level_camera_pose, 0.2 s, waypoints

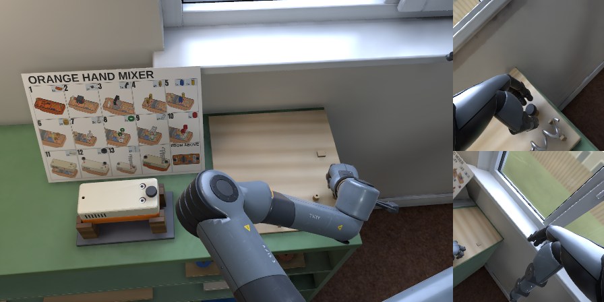R 522 606 579, 0 100 0, -40 0 92, 96, tips 17 -13 122, 29 106 123, 6 107 125, -18 107 121. L 329 964 492, 1 100 4, -10 4 -99, 35, tips 17 -21 124, 26 -73 125, 6 -73 124, -13 -40 66. Camera 1011, 3 84 53, 100 -4 0
R630651395500600500460500592096t500500500i500500500m500500500r500500500 L582741373501600504490504401035t500500500i500500500m500500500r500500500

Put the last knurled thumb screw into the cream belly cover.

L582741373501600504490504401017t500489500i499512500m500510500
